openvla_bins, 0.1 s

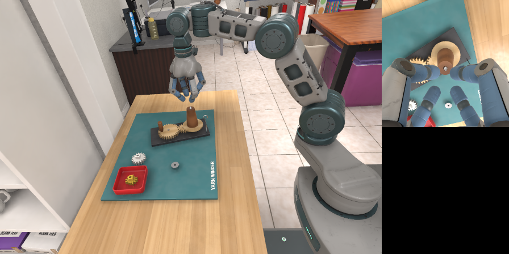R -7 -118 832, 10 78 62, 40 54 -74, 30, tips 0 -25 156, 23 0 155, 0 24 155, -24 0 155. Base. Camera 607, -10 -78 -62

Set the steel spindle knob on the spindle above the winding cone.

126 129 128 128 128 128 58 128 128 128 129 128 128 128 129 128 128 128 128 128 128 128
